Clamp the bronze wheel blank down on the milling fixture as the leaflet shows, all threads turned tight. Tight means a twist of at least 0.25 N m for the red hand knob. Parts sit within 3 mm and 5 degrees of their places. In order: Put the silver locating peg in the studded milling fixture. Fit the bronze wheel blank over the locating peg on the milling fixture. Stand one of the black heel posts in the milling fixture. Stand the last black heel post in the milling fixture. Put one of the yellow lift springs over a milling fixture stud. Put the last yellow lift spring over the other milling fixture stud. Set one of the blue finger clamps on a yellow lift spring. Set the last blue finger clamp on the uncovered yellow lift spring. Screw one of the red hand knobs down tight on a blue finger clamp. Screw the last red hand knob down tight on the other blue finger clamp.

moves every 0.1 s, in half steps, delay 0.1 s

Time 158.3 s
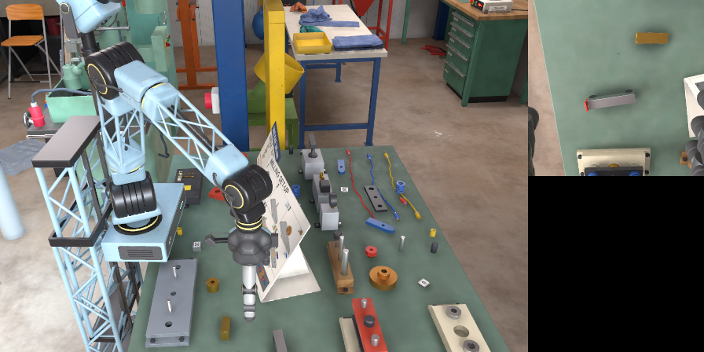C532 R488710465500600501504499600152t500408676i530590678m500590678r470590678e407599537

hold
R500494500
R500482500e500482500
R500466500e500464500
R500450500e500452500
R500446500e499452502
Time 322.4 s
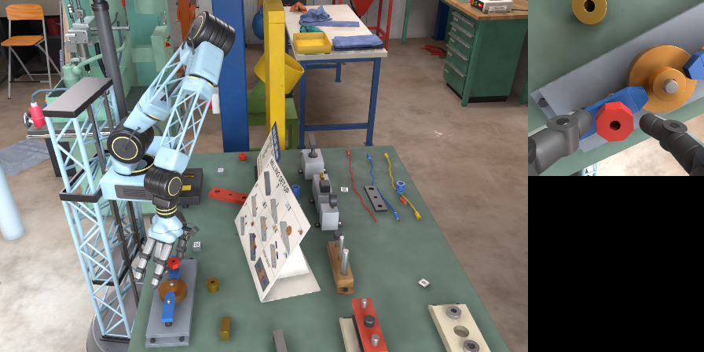C532 R424751533499600494469494405048t500463675i530625657m500535678r470625657e454598612

R497498499500402500500
R500500500501402502500
R497500499498402501500
R497500499500402500500e437470468
R498498501500400500500
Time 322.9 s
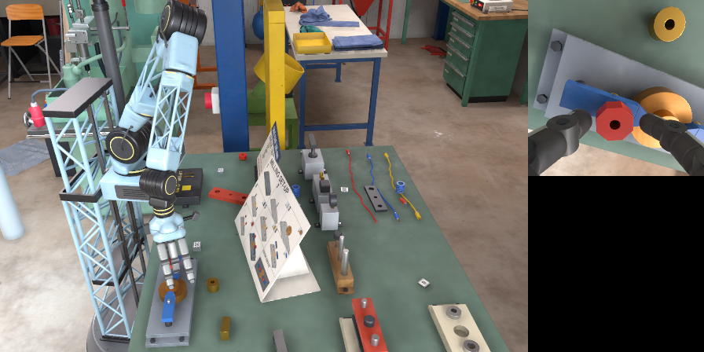C532 R423750533503600495552494415048t500463675i530625657m500535678r470625657e436588604

R500498500500398500500
R500498500500398500500t500501500m500498500e450482470
R497500497500396500500t500504500m500496500
R499500498501394502500m500496500
R499500498500392500500t500504500m500496500
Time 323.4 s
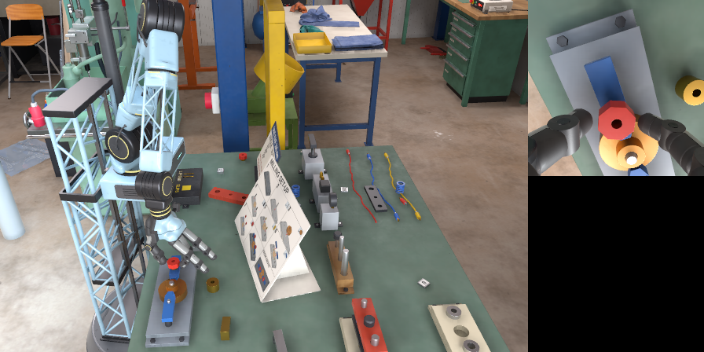C532 R423750533506600500599494488043t500465675i530625657m500532678r470625657e424584596

R500500500500394500500t500504500m500496500e469496480
R500500500500420500500t500504500m500501500
R500500500500460500500t500504500m500501500
R500500500500518500500t500502500i500499501m500495499r500499501
R500500500500572500500t500509498i500496503m500481495r500494505
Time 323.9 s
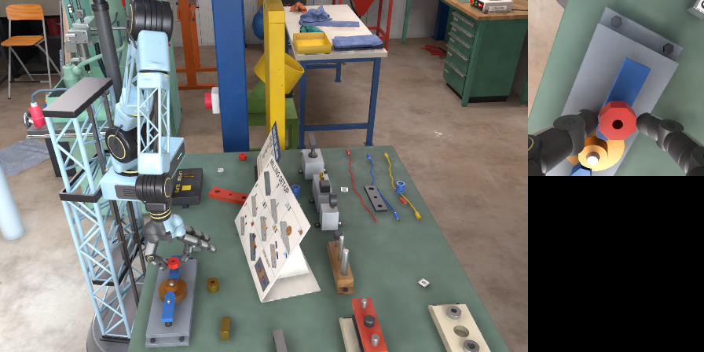C532 R423750533506600503593494537037t500470675i530625657m500531678r470625657e419583593

R501500502500602500500t500518494i500493506m500468488r500493506e534506522
R498500501500610500500t500521492i500493506m500465485r500493506
R498500501500608500500t500518493i500492506m500471488r500492506
R500500500500604500500t500517494i500492506m500473490r500492506e545512530
R500498500499602498500t500515495i500492506m500475491r500492506
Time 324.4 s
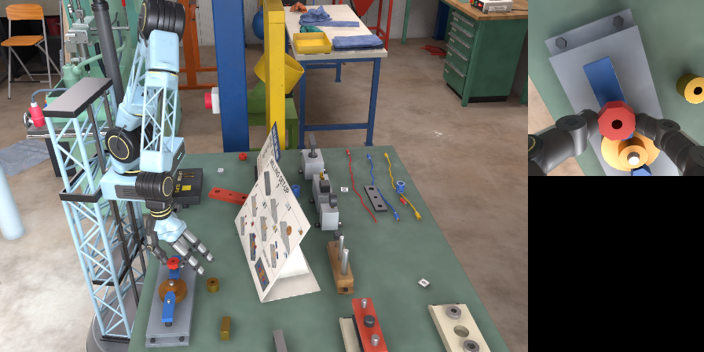C532 R423751533505600497582494443032t500472675i530613666m500527677r470613667e428585599

R502498499499600498500t500514496i500492505m500476492r500492505e557520532
R502500499500600500500i500492505m500477492r500492505
R502500499500598500500t500514496i500493504m500478493r500493504
R502500499500598500500t500513496i500493504m500480493r500493504
R500500500500598500500i500494503m500481494r500494503e573540535
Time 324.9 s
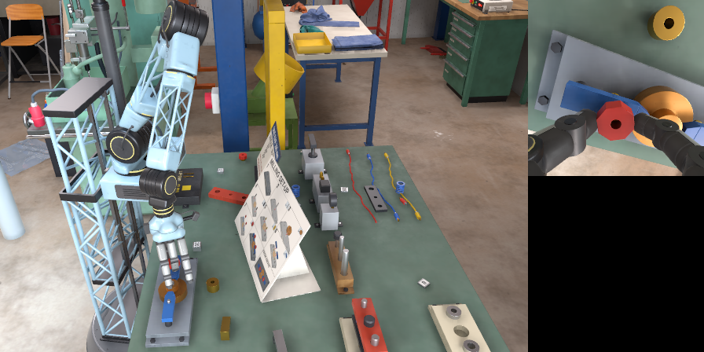C532 R423750533501600494510494401033t500470675i530602673m500527678r470602673e443591607

R502500499500596500500t500512496i500495502m500482494r500495502
R502500499500594500500t500512497i500496502m500483495r500496502e577552533
R501500497500594500500t500511497i500496502m500484495r500496502
R503500497500594500500i500496502
R501500497500594500500t500511497i500497501m500485495e569560523
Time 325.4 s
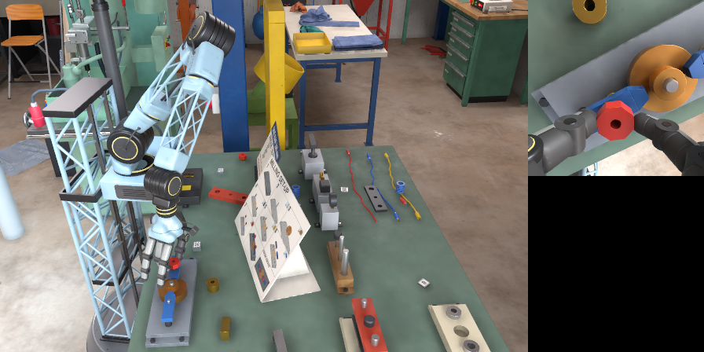C532 R423750534497600495440494420033t500470676i530596676m500527678r470596676e461604615

R501500497500594500500m500486496
R501500497500594500500t500510497r500499500
R501500497500594500500m500487496e555562509
R500502496500594500500
R500502496500594500500t500509497m500488496
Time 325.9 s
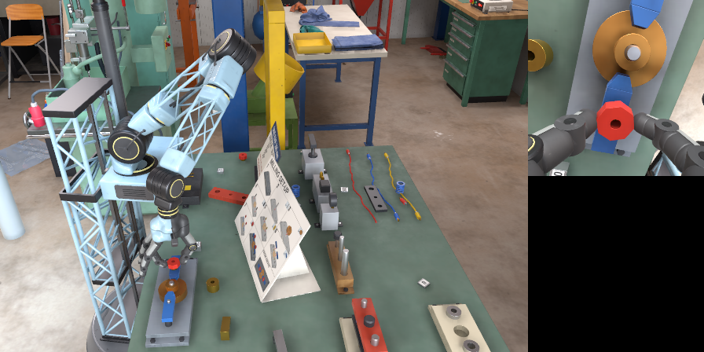C532 R424750533494600499400494498033t500470675i530594676m500527678r470594676e476619619

R499500496500594500500e542558497
R499500496502594499500t500509498m500487496
R499500496502594499500t500511497m500486495e535556491
R499500496500596500500m500485495
R497500497500598500500m500484495
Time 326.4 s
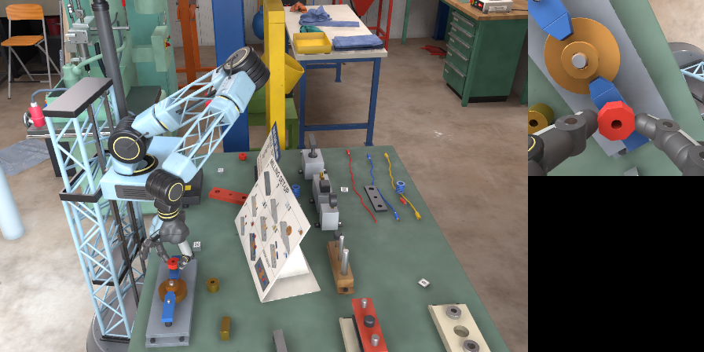C532 R424750533495600504431494572033t500471675i530594676m500528678r470595676e485632618

R497500497500598500500e522542485
R495500498501598497500
R497500499502598499500e520542484
R496500500502598499500
R496500500502598499500e517540489
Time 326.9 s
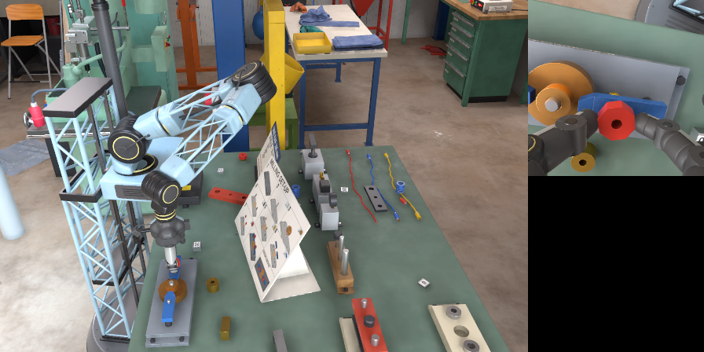C532 R424751533499600506500494600033t500471675i530594676m500528678r470595676e490643616

R496500500500584500500
R496500500500550500500
hold
hold
hold
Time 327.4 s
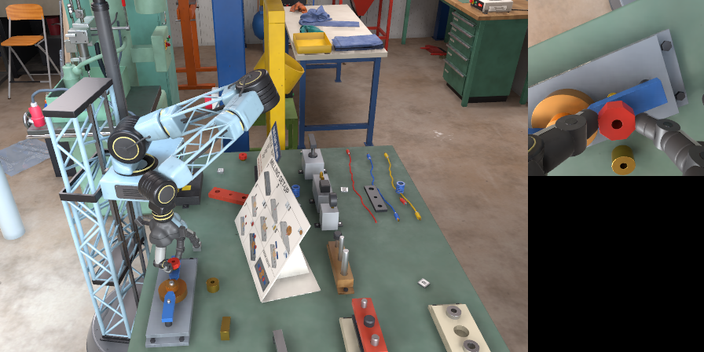C532 R424751533502600505538494592033t500471675i530594676m500528678r470595676e492646615

R498500501500496500500t500505499m500491498
R498500501500494500500t500501500m500498500
R498500501500494500500t500499500m500501500
R498500501502488499500
R498502501500460500500t500499500e496490500
R498502501500428500500t500499500m500501500
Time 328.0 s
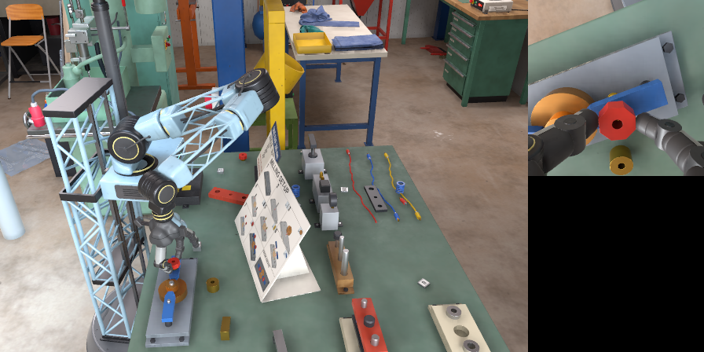C532 R423751533502600506526494596037t500470676i530594676m500530678r470595676e491645614

R501502502501408502500t500496500m500503500e488472509
R500500500501402502500t500494500i500514493m500505500r500514493
R502500499500400500500t500493500i500520489r500520489e485464512
R503498501500402500500t500496500i500523486m500502500r500520488
R500498500498404501500i500515489r500515489
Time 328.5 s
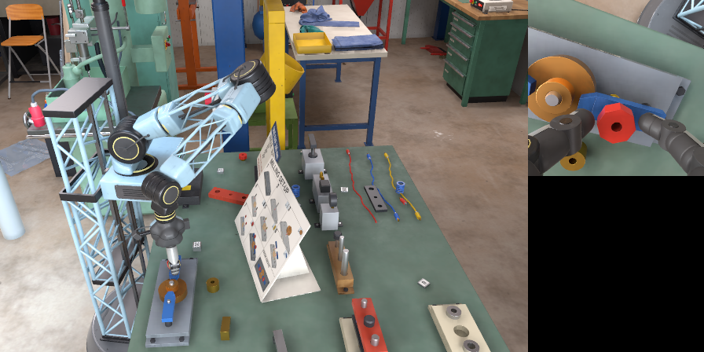C532 R423751533497600506453494588048t500464676i530609669m500535679r470609669e487636616

R500500500498406501500i500511491r500511491e477458513
R501500502500406500500r500508493
R501500502500406500500i500503497r500505496e473456508
R501498502500404500500i500503497
R499500503498406501500r500501499
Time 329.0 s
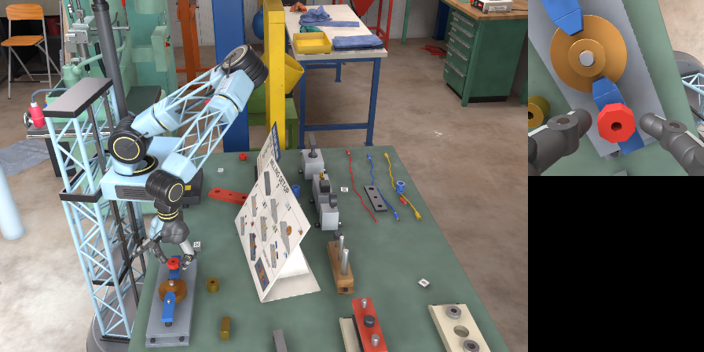C532 R423751533495600502403494525049t500463676i530618663m500535679r470624657e480624618

R500500500498406501500i500503497e462446501
R498500501500406500500
R500498500501406502500
R500498500500406500500i500505495e445442491
R499498503498404501500i500506495
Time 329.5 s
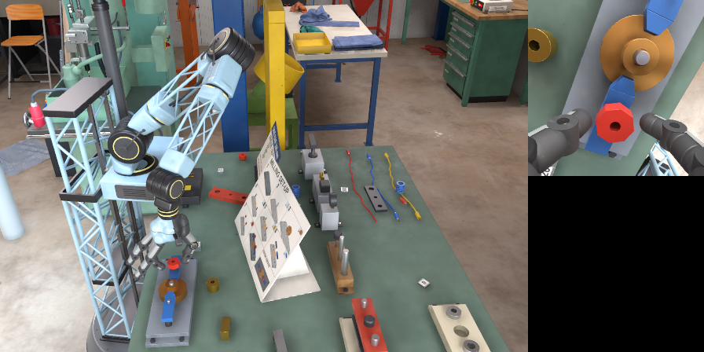C532 R423751533495600497416494446049t500463676i530615665m500535679r470624657e468610616

R499500503498406501500
R498500501500406500500e435442475
R497500499500406500500i500505496
R499500498500404500500i500505496
R498498501500404500500i500505496e429454469
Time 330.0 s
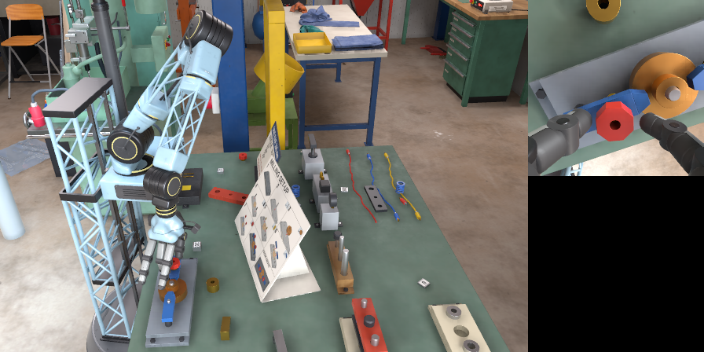C532 R423751533499600494483494402049t500463676i530619662m500535679r470624657e450596610

R498498501500402500500i500505496
R500500500500402500500
R499500498500402500500e437470468
R497498499500402500500
R500498500498400501500i500502498
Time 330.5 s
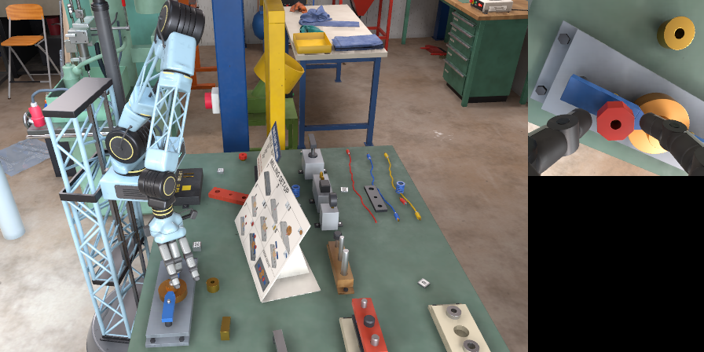C532 R423751533504600496563494422049t500463676i530623659m500535679r470624657e434587602

R497500499500398500500t500502500m500498500e451484471
R499500498500396500500t500505500i500502498m500494500
R501500497500394500500
R501498497500392500500t500505500m500494500
R497500499500390500500t500505500m500495500e470494477
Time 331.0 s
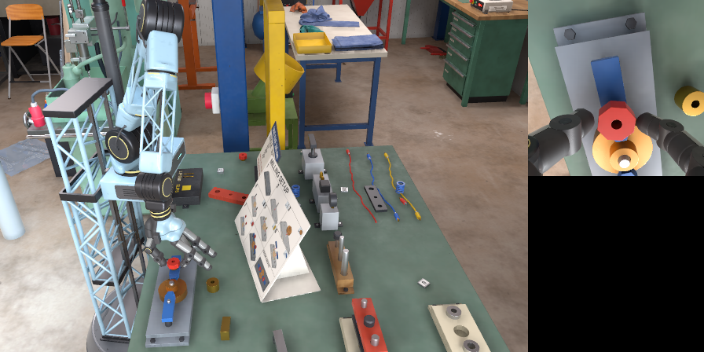C532 R423751533506600500600494501040t500467676i530622659m500530679r470624657e422584595

R500500500500408500500t500502499i500502498m500495498
R500500500500446500500t500507498i500499500m500486496r500496504
R498500501500500500500t500510497i500495504m500480493r500493506
R498500501500558500500t500512496i500493506m500477492r500493506
R499498503500598500500i500494505r500492506
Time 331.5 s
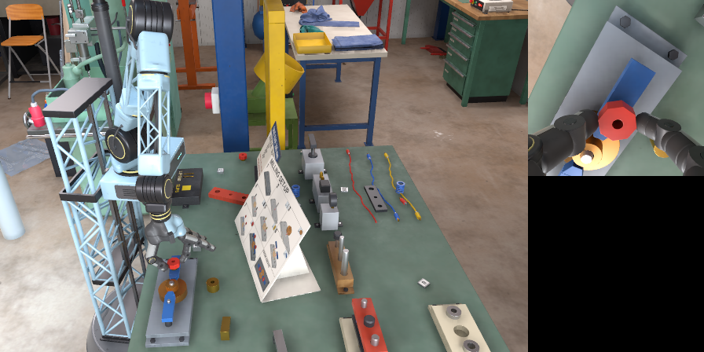C532 R423751533505600503589494545034t500471675i530616664m500528678r470620661e420584593

R499498503500612500500t500512496i500495503m500477492r500492506e540506526
R499500503500612500500t500512497i500495503m500478493r500492506
R499500503500610500500r500492505
R498498501500608500500t500511497i500501499m500479493r500492505e548514531
R500498500500604500500r500492505
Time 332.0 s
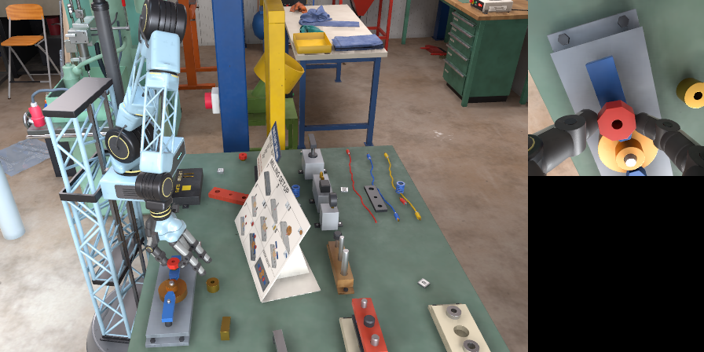C532 R423751533505600497584494447033t500471675i530603673m500528678r470607670e430586600

R503500501500600500500m500480494r500492505e558522534
R502500499499600498500t500510497m500482494r500493504
R502500499499598498500r500496502e566532535
R502500499500598500500t500510497m500484495
R502500499500596500500m500485495r500498500
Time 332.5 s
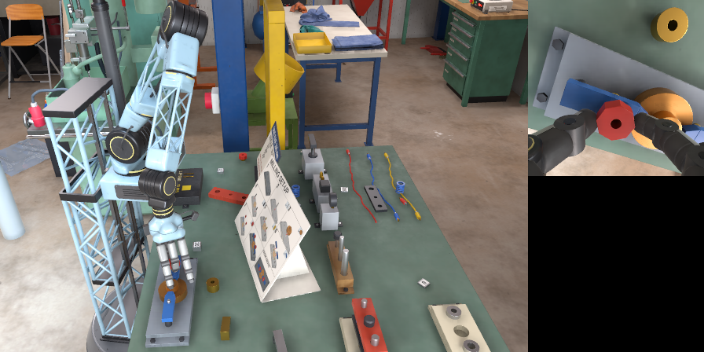C532 R423751533501600494514494401034t500470675i530602674m500527678r470599675e446593608

R502500499500596500500
R502500499500596500500r500497501e574550532
R503500497500594500500
R503500497500592500500e572560526
R501500497500592500500
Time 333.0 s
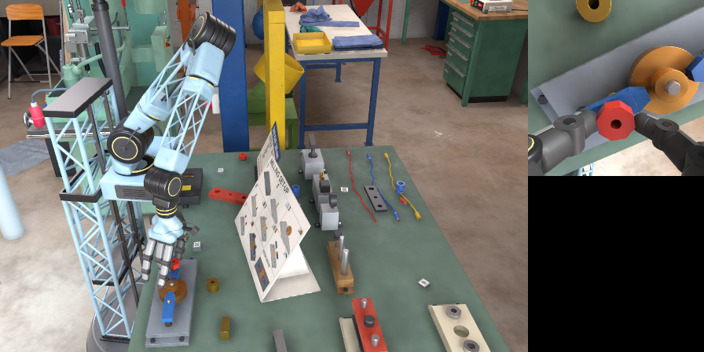C532 R423751534497600496437495422034t500469675i530602674m500527678r470595676e463606615

R501500497500594500500
R500500496500594500500e559560514
R500500496500592500500
R500500496500592500500
R500500496500592500500e542556504
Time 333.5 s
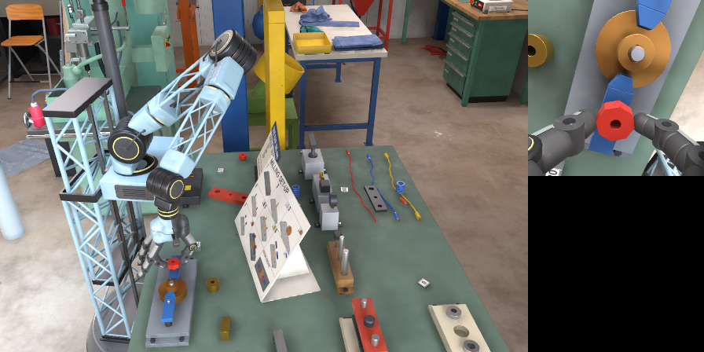C532 R424751534494600499402494484034t500470675i530602674m500527678r470595676e477620618

R499500496500594500500t500512497m500483495r500499500
R499500496500594500500e539558496
R498500494500596500500
R496500495500596500500t500510497m500484494
R496500495500596500500e523546487
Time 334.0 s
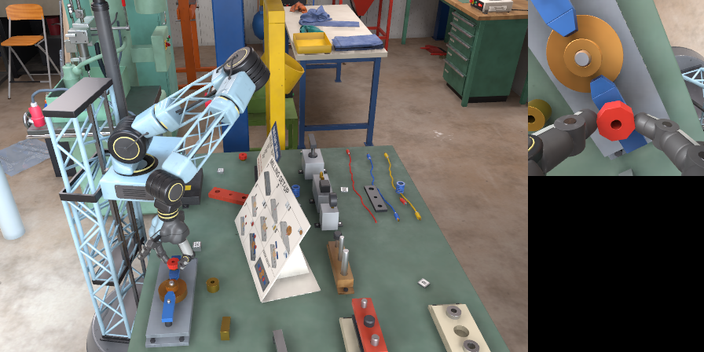C532 R424751533495600503421494561034t500470675i530602674m500528678r470594676e485633618

R497500497502596499500t500508498m500486496
R497500497502596499500e520542484
R495500498502598499500t500509497m500485495
R496500500500596500500e517540489
R496500500500596500500
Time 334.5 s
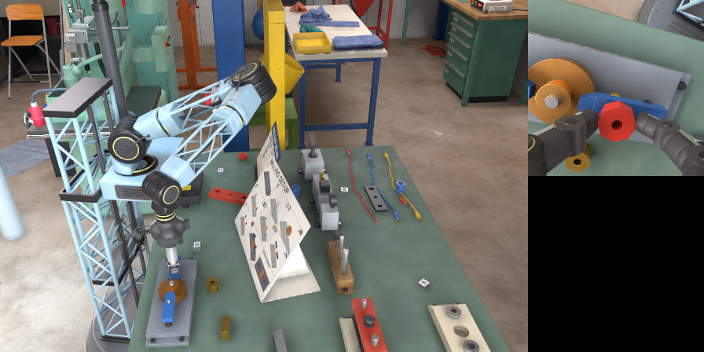C532 R424751533500600506501494600034t500471675i530602674m500528678r470594676e490643615

R496500500500582500500
R496500500502550499500e507518491
Rm500483495
R498500501t500509497m500482494
hold
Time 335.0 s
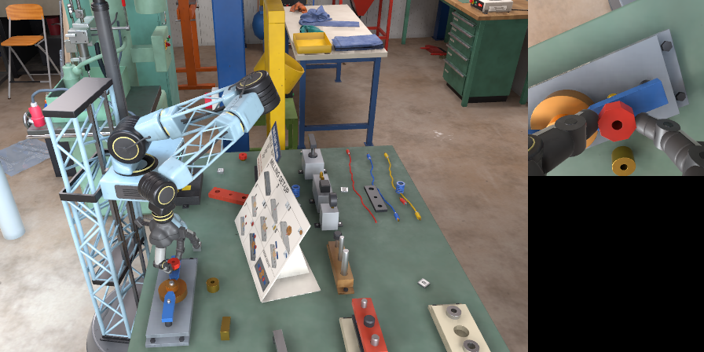C532 R424751533502600506538494592034t500471675i530602674m500528678r470594676e492648614

Rt500508498m500484495
R498500501500498500500t500503499i500502499m500493498
R498500501500496500500t500499500i500501500m500501500
R498500501500494500500
R498500501500490500500t500499500
R498500501500464500500t500499500i500499500m500501500
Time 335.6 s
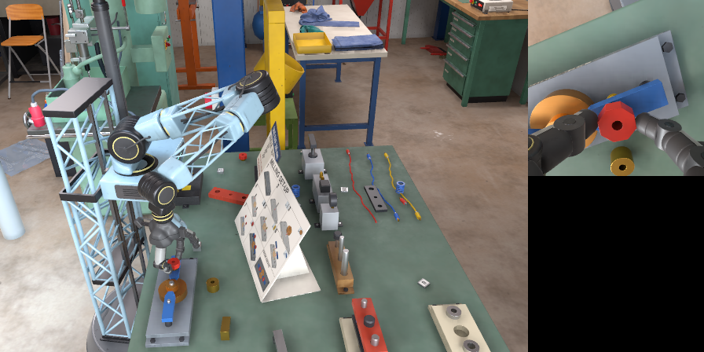C532 R423751533502600506535494593037t500470675i530603674m500530679r470594676e492647614

R500498500500432500500t500497500i500504498m500502500r500506498e491476505
R503498501500410500500t500493500i500508495m500505499r500511494
R503500501500404500500t500493500i500515490r500517491e487468511
R503500501500402500500t500496501m500503500r500516490
R500500500498402501500i500509493r500515490e483464513
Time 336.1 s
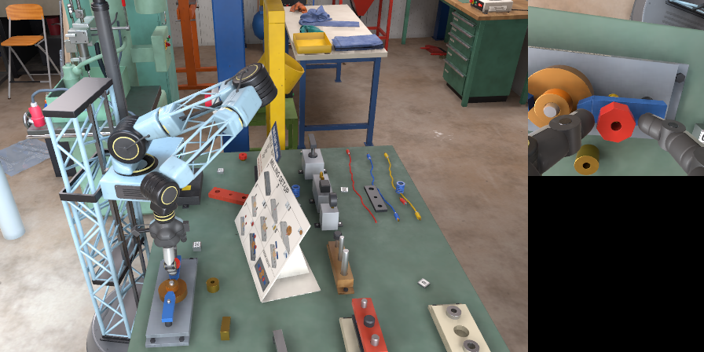C532 R423751533499600506472494596048t500464675i530613667m500535678r470608670e488639616

R500498500498404501500i500506495r500513491
R500498500498404501500i500505496m500499500r500510493
R502500499501404502500i500508493r500506495e476456509
R500500500501406502500i500505496
R501500502500408500500i500505496r500502498e473458508
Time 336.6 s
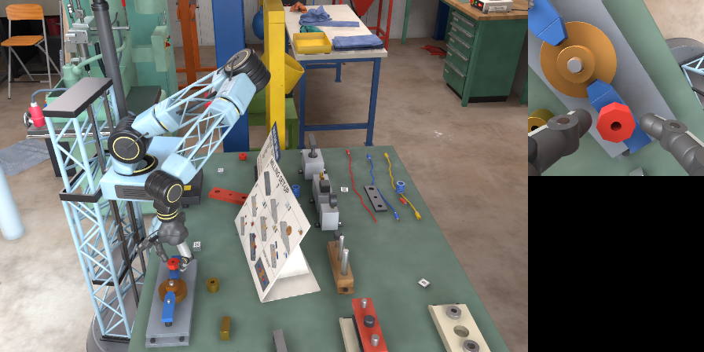C532 R423751533494600503410494543049t500463676i530621660m500535678r470622659e482628618

R501498502498408501500r500504496
R499498503498408501500
R501500502500406500500i500502498e458442496
R498500501500408500500
R500500500500408500500
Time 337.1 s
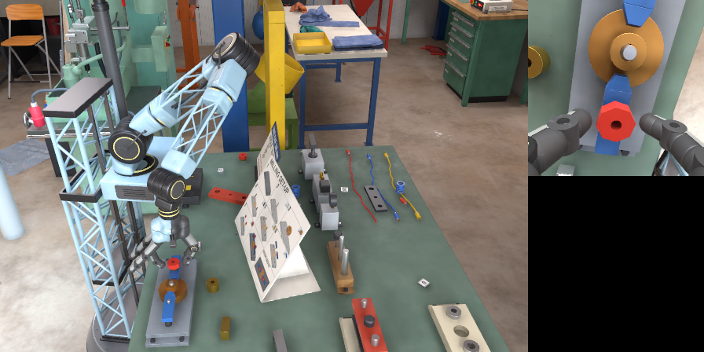C532 R423751533495600498407494464048t500463676i530623659m500535678r470622660e472615618

R500498500500408500500r500505496e446442486
R498498501500406500500i500503497
R498500501498406501500r500503497
R498500501498408501500e433446476
R498498501500408500500
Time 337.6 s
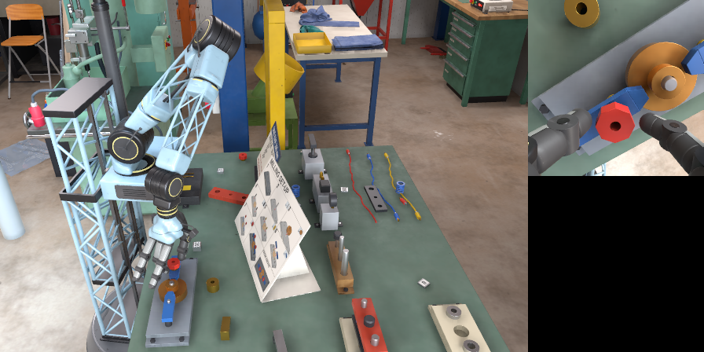C532 R423751533498600494462494408048t500463676i530623659m500535678r470625656e456600613

R500500500500406500500
R497500499500406500500e432458468
R496500500500404500500
R500500500501402502500r500499501
R500498500500400500500e439472469
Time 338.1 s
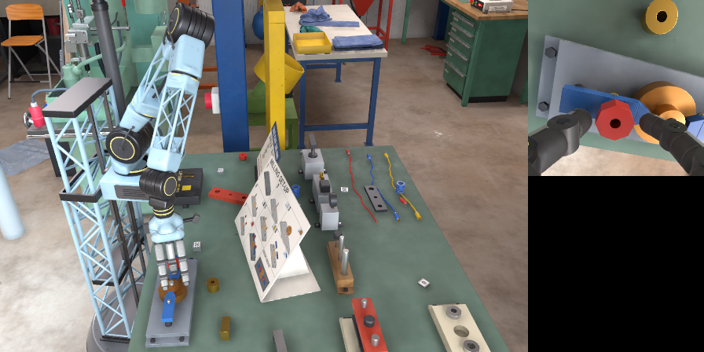C532 R423751533503600495542494409048t500463676i530622659m500535678r470625656e439590604

R497498499500400500500
R500500500500398500500
R499500498500396500500t500502500i500502498m500498500
R499498498500394500500t500506500m500495500e456488474
R499498498500392500500m500495500
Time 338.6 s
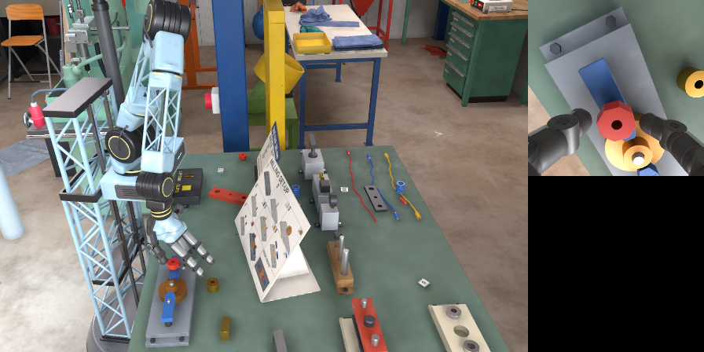C532 R423751533506600499597494475047t500464676i530622659m500534678r470624657e426585597

R500500500500390500500t500506500m500495500
R499500498500388500500t500502500m500498500
R499500498500410500500t500508497i500501499m500487496r500497503e479496484
R500500500500450500500t500514495i500498502m500476492r500493506
R500500500500506500500t500517494i500494505m500472490r500493506
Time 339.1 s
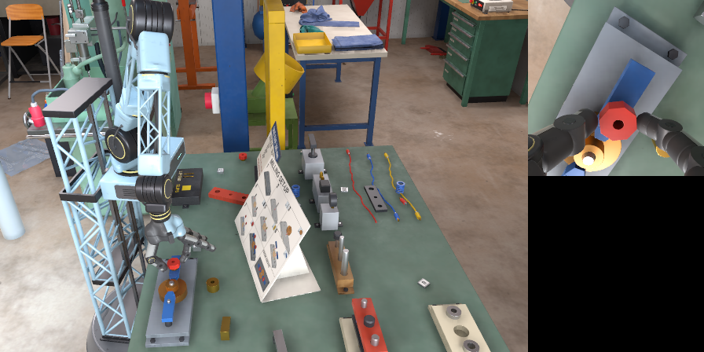C532 R423751533505600504581494558035t500471675i530621661m500529678r470623658e420584592

R498498501500564500500t500514495i500492506m500475491r500492506
R498500501500600500500t500514496i500491506r500492506
R499500503500614500500i500493505m500476492r500492506e537506525
R499498503500614500500t500513496i500492505m500477492r500492505
R501500502500610500500i500492505r500492505
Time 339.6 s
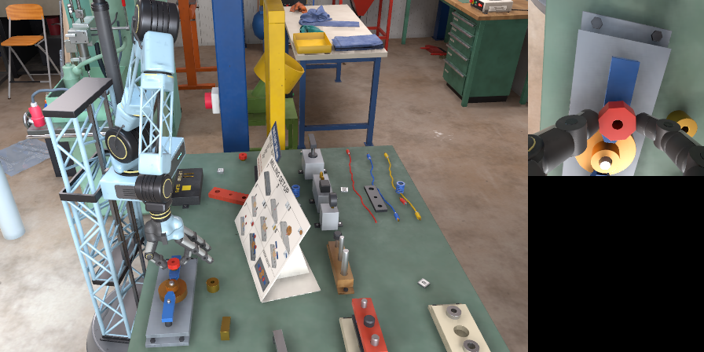C532 R423751533506600500600494499033t500472675i530610668m500528678r470611668e426585596

R500500500500606500500m500478493r500493504e547514529
R500498500499604498500t500512497i500495503r500492504
R502500499500602500500i500496502m500479493e558522534
R502500499500602500500r500494503
R502500499500600500500t500512497m500481494r500494503e569532536
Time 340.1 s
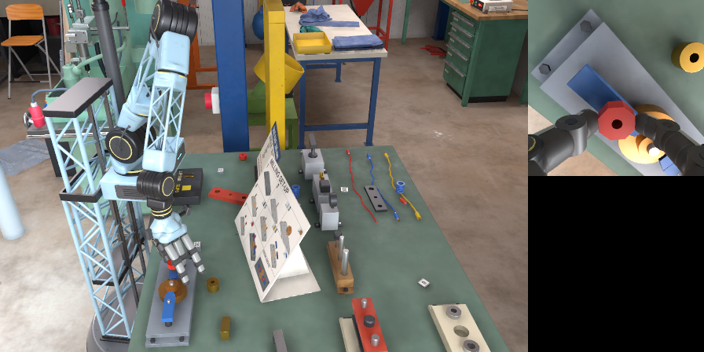C532 R423751533503600496553495415033t500471675i530600674m500527678r470599674e439590604

R502500499500598500500t500511496i500498501m500483494
R502500499500596500500t500510497i500498501m500485495
R502500499500594500500e570544533
R502500499498594501500i500498501
R501500497498592501500
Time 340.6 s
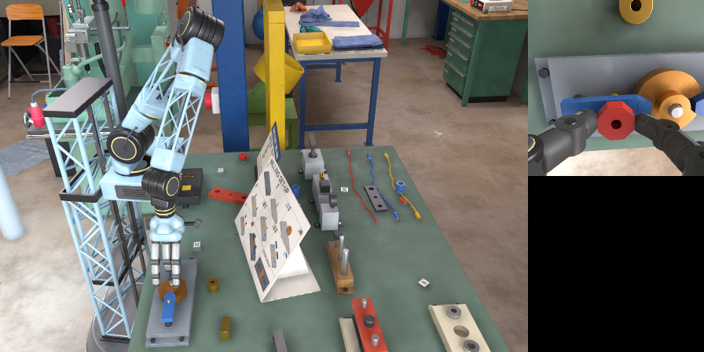C532 R423751534499600495480495402033t500471675i530598675m500527678r470595676e456600612

R501500497500592500500e569556525
R501500497499594498500
R501500497500594500500
R501500497500594500500e559562514
R500500496500594500500
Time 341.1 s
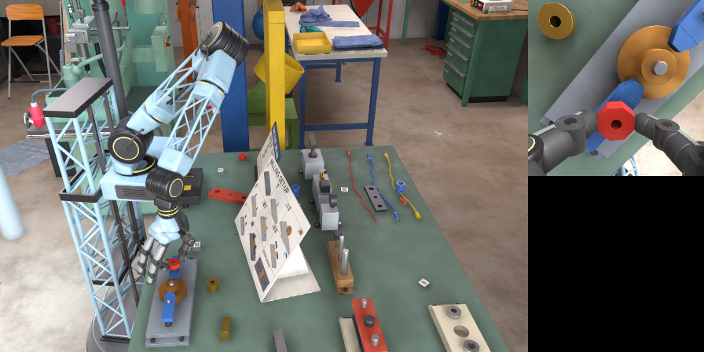C532 R423751534495600497415495447033t500470676i530597676m500527678r470595676e472614618

R500500496500594500500
R499500496500592500500e544558503
R499500496500592500500
R499500496500594500500e537556497
R499500496500594500500
